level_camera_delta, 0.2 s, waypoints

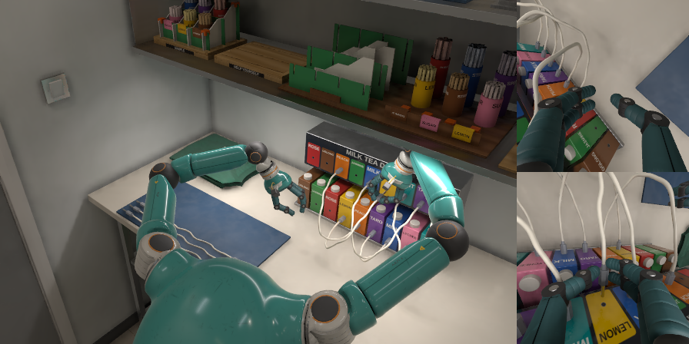R 372 855 1148, -27 92 27, -76 -37 53, 8, tips 0 -12 144, 12 12 146, -12 14 147. L 120 928 1185, 55 82 -15, -82 56 8, 21, tips 0 20 145, 12 -18 147, -12 -18 147. Base. Camera 1060, 0 55 83, 100 0 0

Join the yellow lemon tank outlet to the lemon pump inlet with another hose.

R504498505500501500492t500522488i500483492m500480491 L500500500500500500499t500500500i500499500m500500500
